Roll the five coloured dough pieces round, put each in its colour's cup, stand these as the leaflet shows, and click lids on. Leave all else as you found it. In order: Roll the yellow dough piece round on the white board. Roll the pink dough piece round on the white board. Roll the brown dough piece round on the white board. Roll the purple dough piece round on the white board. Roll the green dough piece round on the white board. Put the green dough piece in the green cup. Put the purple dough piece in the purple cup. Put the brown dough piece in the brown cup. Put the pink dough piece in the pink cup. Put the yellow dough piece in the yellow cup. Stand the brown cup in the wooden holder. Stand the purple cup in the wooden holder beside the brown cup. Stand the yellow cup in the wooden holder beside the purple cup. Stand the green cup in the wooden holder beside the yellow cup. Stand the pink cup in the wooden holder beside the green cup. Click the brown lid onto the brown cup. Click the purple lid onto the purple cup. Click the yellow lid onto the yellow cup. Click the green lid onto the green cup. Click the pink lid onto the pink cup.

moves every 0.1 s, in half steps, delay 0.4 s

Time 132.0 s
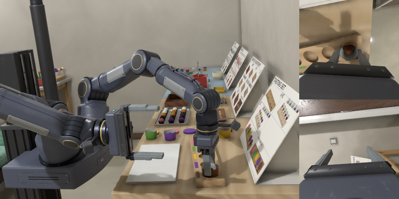C513 R498566440596500471500600500110e377524443 L536622498500600500462500408054e491537557

hold
hold
hold
hold
L498494501
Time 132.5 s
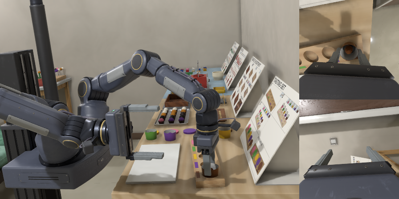C513 R498566440596500471500600500110e377524443 L536622498500600500462500408057e491537557

L496474505500502500500
L496454514
L490458545500506500500
L480474580500510500500
L475488599500512500500e503426580
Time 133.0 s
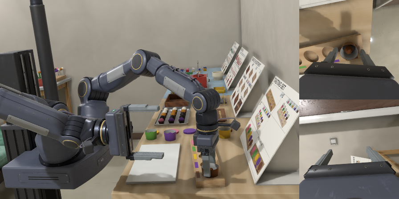C513 R498566440596500471500600500110e377524443 L536620498500600500461500408073e491535557

L474494605500512500500
L475498601500512500500
L475498601500510500500
L476498605500512500500
L476498605499512502500
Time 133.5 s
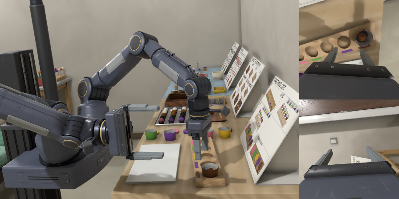C513 R498566440596500471500600500110e377524443 L531614518500600500454500411073e490517574

L474500603501512502500
L474500603502510501500
L474498603500510500500
L475498601500512500500
L476500603502512501500
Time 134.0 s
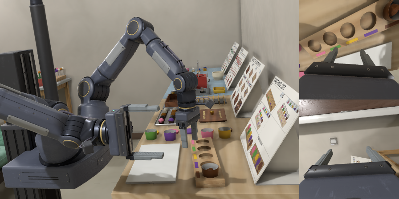C513 R498566440596500471500600500110e377524443 L524614546500600499444500417073e487505594

L476500605502512501500
L474498605500512500500
L475498601500512500500
L477500593500510500500
L478502587502508501500
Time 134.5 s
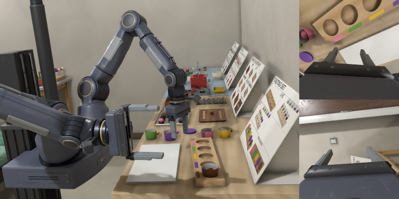C513 R498566440596500471500600500110e377524442 L518614573500600500435500424073e480498612

L482506576502508501500
L486510558500508500500
L489518541500506500500
L493522525
L497514510500502500500
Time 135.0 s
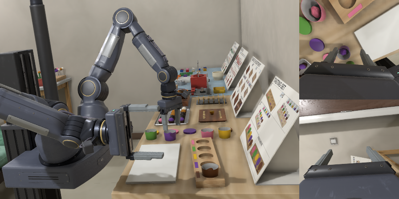C513 R498566440596500471500600500110e377524442 L512615597500600500428500430073e471495626

hold
L498498501500500500500
hold
hold
L498516499
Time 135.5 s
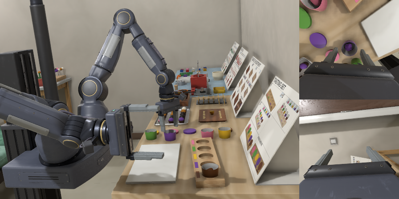C513 R498566440596500471500600500110e377524442 L510618603500600500426500433073e472496628

L498532499
L498534499
L498524501
L498512501
hold
hold
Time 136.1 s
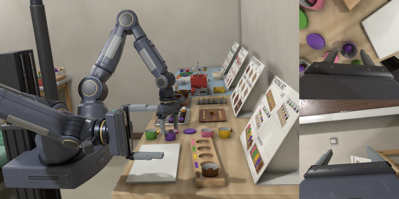C513 R499566440596500471500600500110e377524442 L510624603500600500426500432073e476498626

hold
L498498501500500500478
hold
hold
hold
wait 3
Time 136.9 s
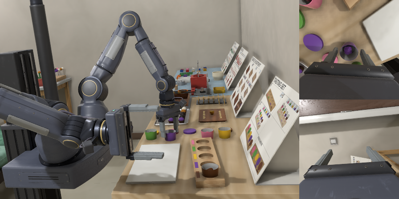C513 R498566440596500471500600500110e377524442 L510625603500600500426500433066e477499626

L500500500500500500496
L500486500
L499462502
L503440488
L509428467
L516436440
L524460419
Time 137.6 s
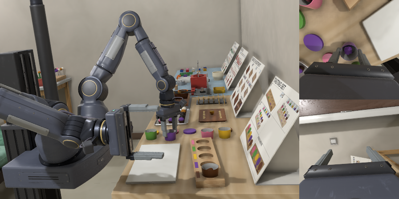C513 R499566440596500471500600500110e377524442 L510623603500600500426500432054e474497627

L528480406
L529492400
L529496400
L531498403
L529498400
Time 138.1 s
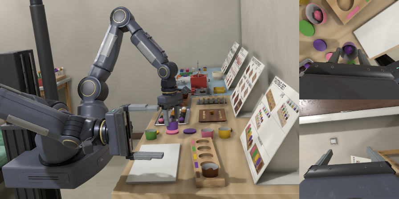C513 R498566440596500471500600500110e377524442 L515608589500600500426500432054e472495621

L529500402
L529500402
L528498404
L529498400
L530500405
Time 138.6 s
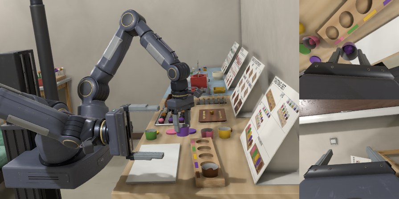C513 R498566440596500471500600500110e377524443 L523608561500600500426500432054e483501605

L529500408
L526500412
L520504425
L519510439
L513518458
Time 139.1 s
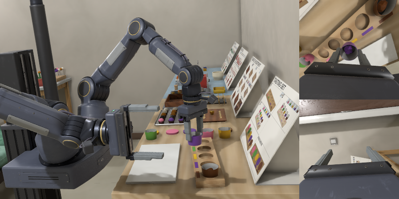C513 R498566440596500471500600500110e377524443 L532608534499600500426500432054e491512586

L506524477
L502520492
L500510500
L499502502
hold
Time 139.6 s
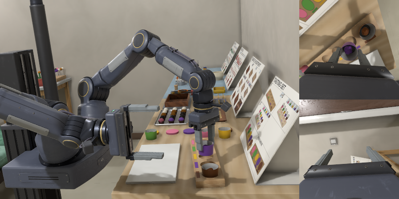C513 R498566440596500471500600500110e377524443 L537611517500600500426500433054e494522574

hold
hold
L498514501
L498530501
L499532502
L499526502
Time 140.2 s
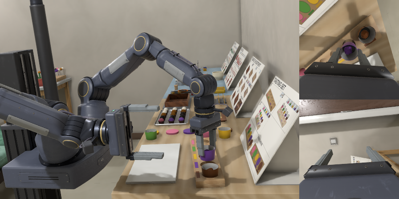C513 R498566440596500471500600500110e377524443 L537613516500600500426500433054e494523573

L498520501
L498514501
L499506502
hold
hold
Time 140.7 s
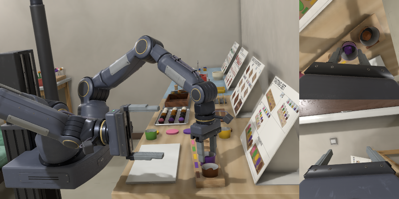C513 R498566440596500471500600500110e377524443 L537621516500600500426500433054e495526572

L499500502500500500518
hold
hold
hold
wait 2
L499484504
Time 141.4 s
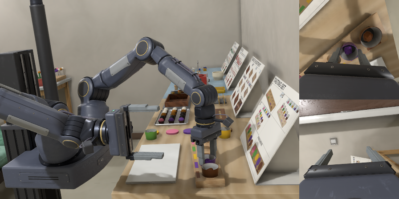C513 R498566440596500471500600500110e377524443 L537622516500600500426500432057e496527572

L500460506
L507452527e500476531
L523464560
L536482589
L538494595
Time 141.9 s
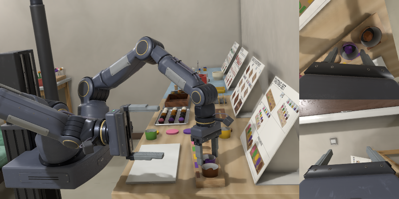C513 R498566440596500471500600500110e377524443 L538619517500600500426500433072e495525573

L539498600
L538498597
L539498602
L540498598
L541498600
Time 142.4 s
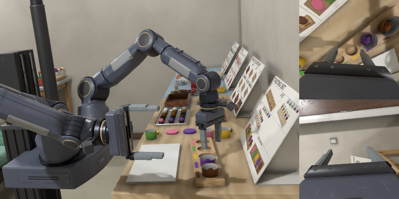C513 R498566440596500471500600500110e377524443 L547614540500600500426500433072e498520588

L540500598
L538500597
L539498600
L537498593
L535500586
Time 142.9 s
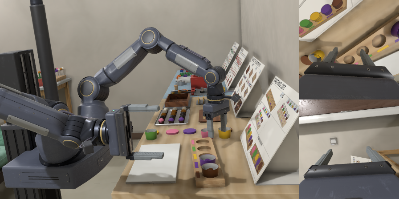C513 R498566440596500471500600500110e377524443 L557614564500600500426500433072e500519603

L531502577
L524508563
L516514548
L511520530
L506518516
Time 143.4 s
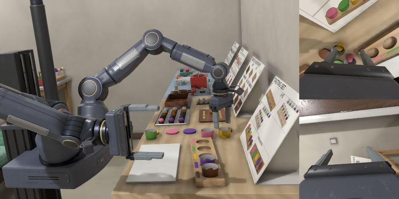C513 R498566440596500471500600500110e377524443 L567614588500600500426500433072e501522615

hold
hold
hold
hold
hold
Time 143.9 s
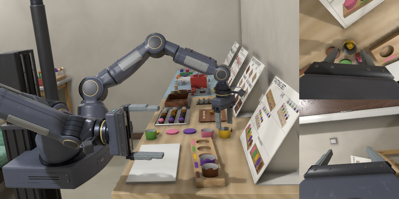C513 R499566440596500471500600500110e377524443 L570618596500600500426500433072e503526618

L498516501
L495532503
L495534503
L498524501
hold
L499502502
hold
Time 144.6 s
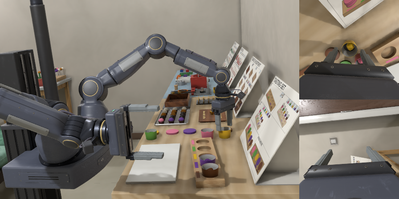C513 R498566440596500471500600500110e377524443 L570623596500600500426500433072e504528618

hold
L498498499500500500478
hold
hold
hold
hold
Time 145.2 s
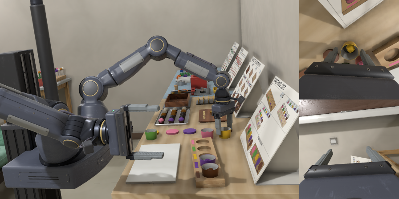C513 R498566440596500471500600500110e377524443 L570625596500600500426500432072e505528617

hold
L499496502
L498474501
L497448497
L487430478
L474428458
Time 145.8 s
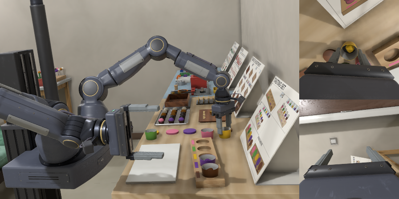C513 R498566440596500471500600500110e377524443 L570625596500600500426500433054e505528617

L464448434500500500500
L456470418
L452486410
L452494410
L450498408e493490463
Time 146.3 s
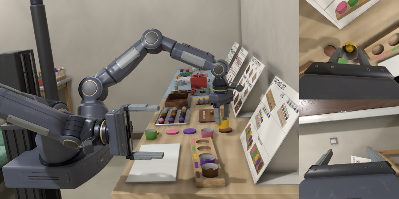C513 R498566440596500471500600500110e377524443 L565610587500600500426500432054e499519614

L451498406
L449498405
L450500408
L454500417
L458500424
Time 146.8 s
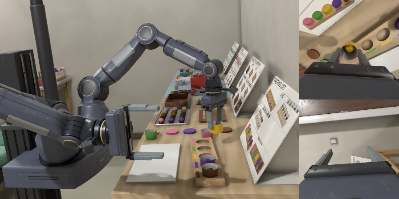C513 R498566440596500471500600500110e377524442 L553608562500600500426500432054e496514604

L463508436
L472516451
L484522469
L492524485
L497516497
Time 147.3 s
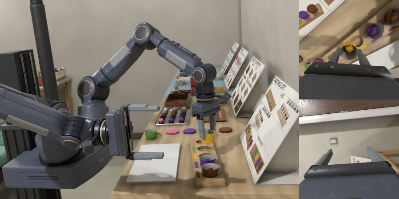C513 R498566440596500471500600500110e377524442 L541609539500600500426500432054e494514591

hold
hold
hold
hold
L494510507
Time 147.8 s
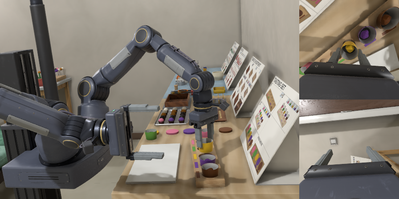C513 R498566440596500471500600500110e377524442 L539613535500600500426500432054e495516587

L492522508
L494526507
L497524503
L499520504
L499514502
L498508501
hold
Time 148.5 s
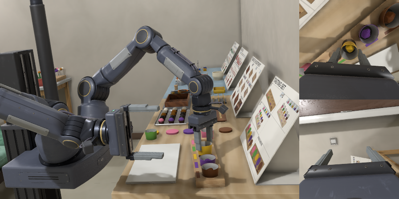C513 R498566440596500471500600500110e377524442 L538618535500600500426500432054e496518586

hold
L499498502500500500500
hold
hold
hold
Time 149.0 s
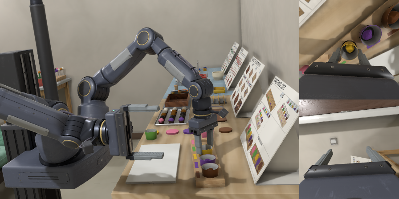C513 R498566440596500471500600500110e377524442 L538620535500600500426500432054e496518586

L498498501500500500518
hold
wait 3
L495484509
L487464517
L473464540
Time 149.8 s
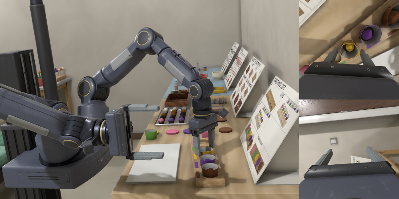C513 R498566440596500471500600500110e377524442 L538620535500600500426500432072e496518586

L454478568
L445490589
L441496594
L441500594
L440500591
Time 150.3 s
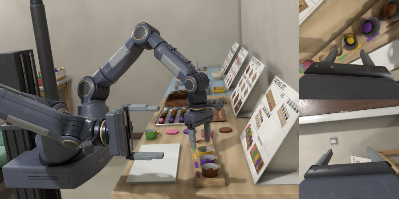C513 R498566440596500471500600500110e377524442 L533614544501600500426501432072e492510593

L440498591
L439498593
L441500594
L442500592
L440500591
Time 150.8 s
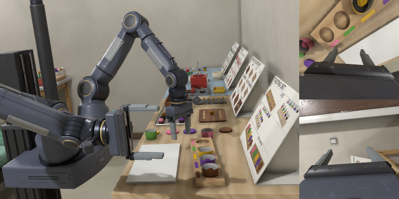C513 R498566440596500471500600500110e377524442 L517614568501600500426501432072e481499610

L439500593
L445500589
L448500583
L453502572
L461508560
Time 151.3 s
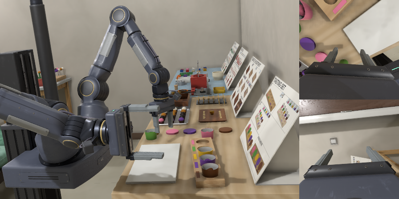C513 R498566440596500471500600500110e377524442 L501614593501600500426500432072e466492625

L472516542
L482522526
L490518514
L496508505
hold
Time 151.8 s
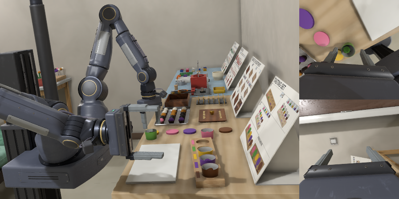C513 R498566440596500471500600500110e377524442 L489616610501600500426500432072e456490632

hold
hold
L500516500
L500530500
L499532502
L499524502
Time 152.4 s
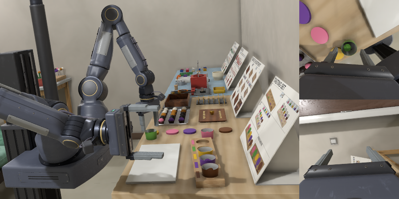C513 R498566440596500471500600500110e377524442 L488619612500600500426500432072e458491632

L498512501
hold
hold
hold
L499500502499500502478
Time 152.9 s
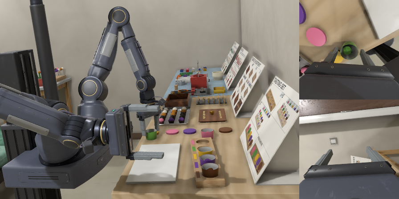C513 R498566440596500471500600500110e377524442 L489625612500600500426500432072e466494630

hold
hold
hold
hold
hold
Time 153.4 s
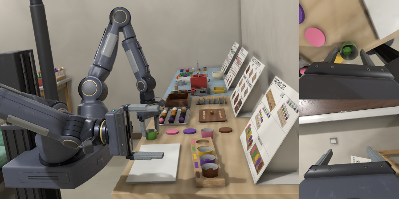C513 R498566440596500471500600500110e377524442 L489625612500600500426500432064e466494630

L500486500
L500460500
L506440491
L521430477
L539438457500500500500
L554460438
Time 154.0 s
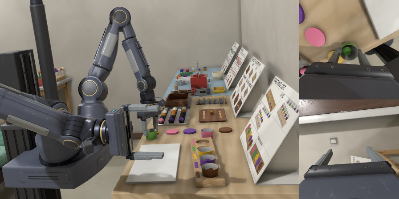C513 R499566440596500471500600500110e377524442 L489623612499600500426500432054e462492631

L564480426
L567492421
L567498423
L567498423
L567498423
